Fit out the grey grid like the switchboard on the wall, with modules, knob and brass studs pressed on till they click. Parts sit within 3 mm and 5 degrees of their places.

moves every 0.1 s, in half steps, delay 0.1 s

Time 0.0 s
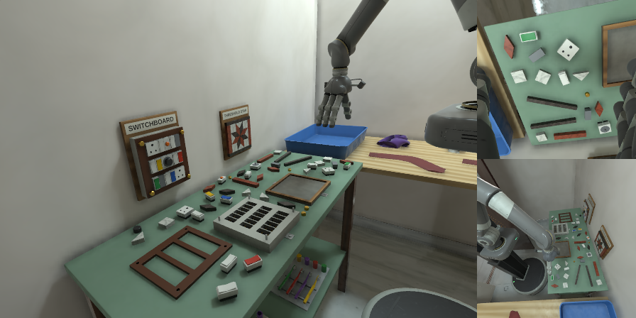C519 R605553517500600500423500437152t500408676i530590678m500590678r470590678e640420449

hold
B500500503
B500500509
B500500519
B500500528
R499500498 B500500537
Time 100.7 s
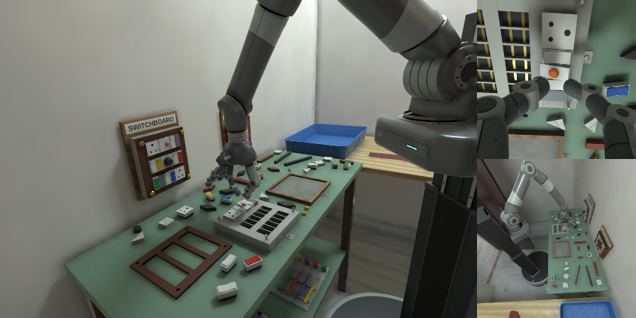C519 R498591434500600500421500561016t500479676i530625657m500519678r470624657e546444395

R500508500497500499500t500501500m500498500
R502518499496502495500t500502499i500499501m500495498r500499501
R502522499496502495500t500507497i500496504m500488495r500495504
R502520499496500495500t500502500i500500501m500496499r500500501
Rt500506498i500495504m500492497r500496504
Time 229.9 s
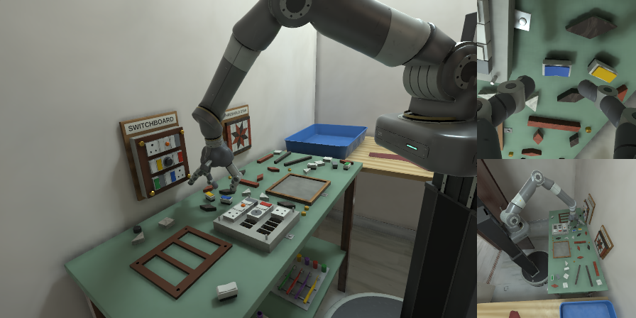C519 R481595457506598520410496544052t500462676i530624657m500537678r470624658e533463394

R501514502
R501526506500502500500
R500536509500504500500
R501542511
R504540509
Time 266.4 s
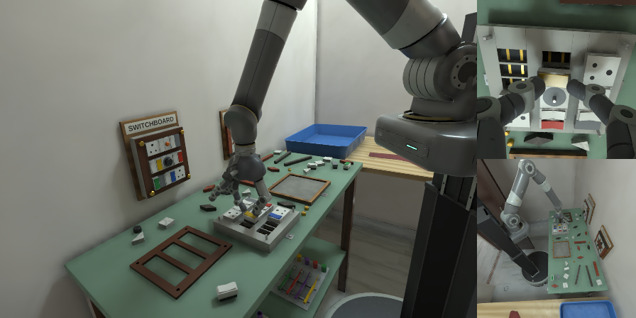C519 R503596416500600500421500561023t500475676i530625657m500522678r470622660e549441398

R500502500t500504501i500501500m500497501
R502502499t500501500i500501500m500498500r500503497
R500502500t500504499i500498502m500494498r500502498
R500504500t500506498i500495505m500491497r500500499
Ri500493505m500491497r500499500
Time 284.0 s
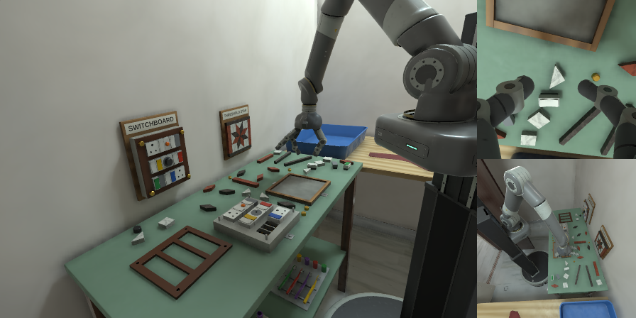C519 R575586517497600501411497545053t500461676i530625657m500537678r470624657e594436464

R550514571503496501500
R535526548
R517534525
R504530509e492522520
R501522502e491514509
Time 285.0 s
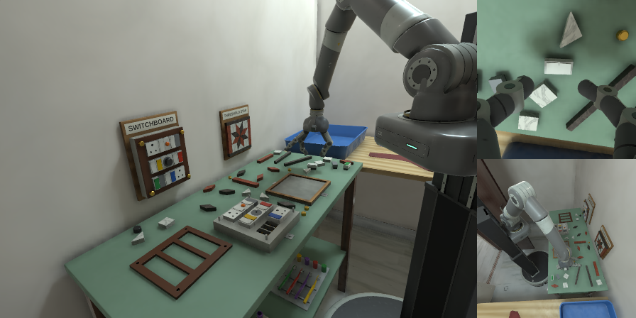C519 R585594532496600502410496543053t500461676i530625657m500537678r470624657e597445474

R497514499
R496528500
R493538499
R493544499
R496542500
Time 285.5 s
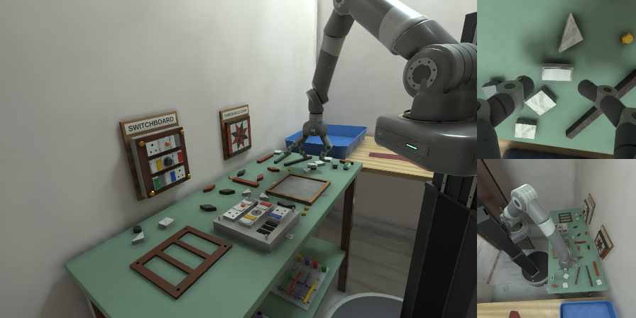C519 R584601531496600501410496543053t500461676i530625657m500537678r470624657e596450478

R499532498
R500520500
hold
R500502500
hold
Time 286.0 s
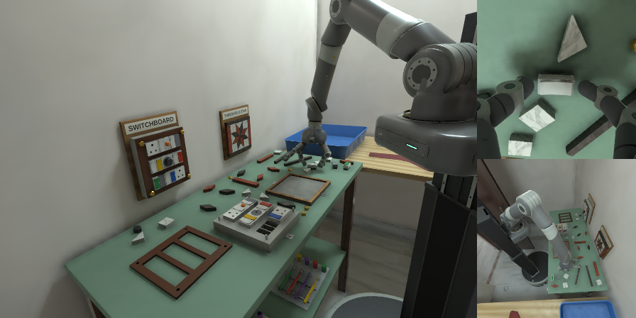C519 R583608531496600502410496543053t500461676i530625657m500537678r470624657e595454480

hold
Rt500504500m500496500
Rt500507500m500494500
Rt500504499i500499501m500495499r500499500
R503500501t500502500i500501500m500498500r500500499
Rt500505500m500495500r500501499
R500500500t500503500i500499501m500496500r500501500
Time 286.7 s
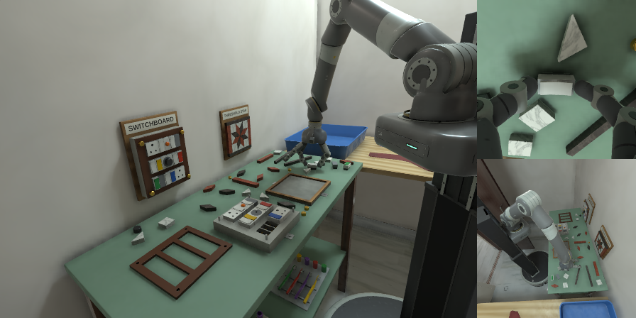C519 R583608531496600502410496543044t500465676i530625656m500532678r470623658e596454480

Rt500507498i500495504m500489497r500497503
Rt500511497i500492506m500482494r500493506
Rt500512497i500491507m500482494r500490508
Rt500513497i500493505m500481495r500491507
R500502500i500497502r500495504
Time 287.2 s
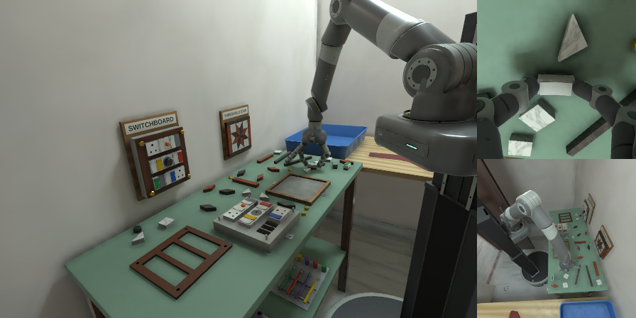C519 R583608531496600502410496543040t500467676i530611668m500530677r470613667e595454480

Ri500499501r500497502
hold
R500496500
R502484499i500501499m500481494r500498501
R502466499t500512497r500497502
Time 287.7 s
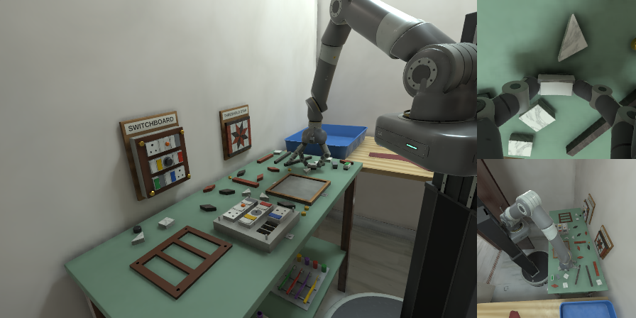C519 R583607531496600502410496543039t500467675i530608670m500530678r470608670e596453479

R501448497
R497430490500502500500r500497502
R490422480r500499501
R473436449500502500500
R454458416497504499500
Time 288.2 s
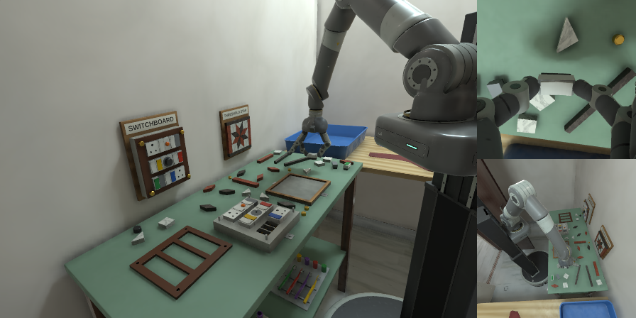C519 R582590528496600503410495544039t500467675i530603673m500530678r470605672e596439468

R443480397497504499500r500502498
R441494393500506500500
R442500390500506500500
R442500390497504499500r500496502
R443500392497504499500r500493504
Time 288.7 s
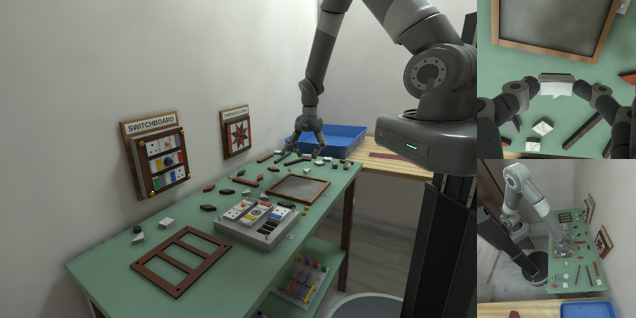C519 R566586499496600502412496548039t500467675i530603673m500530678r470607670e586430452

R444500394500506500500
R443500392500506500500
R442498390498504501500r500497501
R442500390498504501500
R444500394498504501500
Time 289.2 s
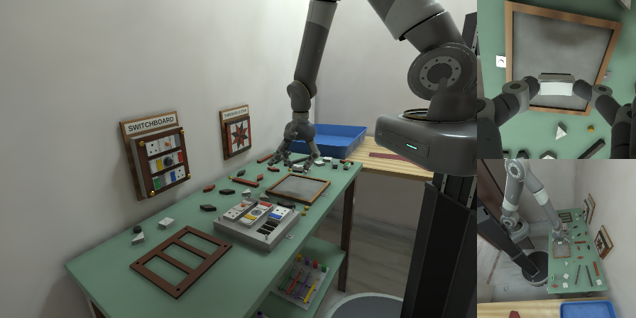C519 R550586469497600502415496552039t500467675i530603673m500530678r470599675e576426434

R443500392498506501500r500497501
R443500392498506501500
R441500393500504500500
R443500392500504500500
R443500392498504501500
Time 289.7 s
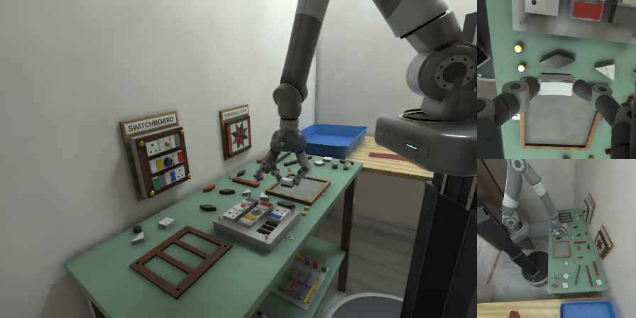C519 R534586439497600503418496557039t500467675i530603673m500530678r470596676e567426413

R444500396498504501500
R449504405498504501500
R455510417498504501500
R470522443
R481530467
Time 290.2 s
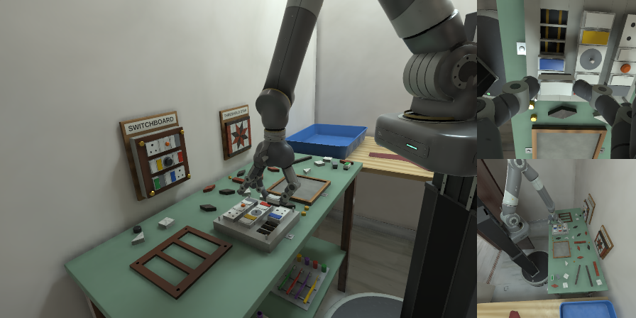C519 R520588413497600502420496560039t500467675i530603673m500530678r470596676e561430396

R493530486
R496520497
R500508500
R502502499
R500500500500502500500
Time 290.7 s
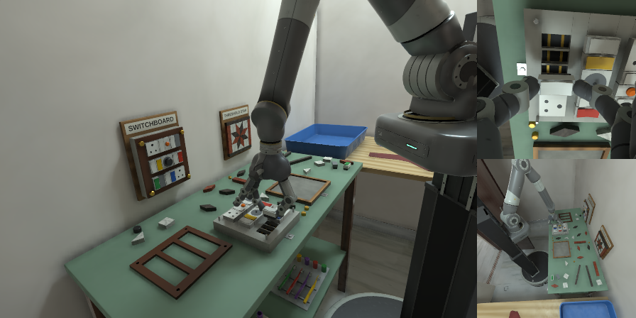C519 R519594410497600502420496560039t500467675i530603673m500530678r470596676e557433397

hold
hold
R502504499
R499508498501500497500
R499516498
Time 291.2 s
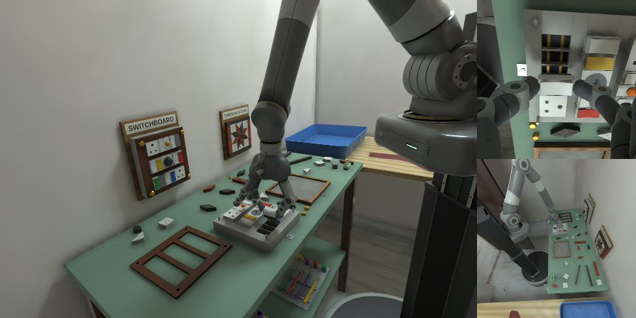C519 R519594410497600502421496561039t500467675i530603673m500530678r470596676e556434396

R499522498
R500526500500502500500
R500524500
R500518500
R500512500
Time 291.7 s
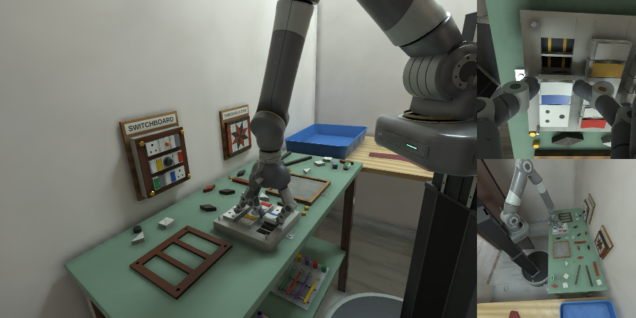C519 R519600410498600502421497562039t500467675i530603673m500530677r470596676e551438396

hold
hold
R500502500
hold
hold
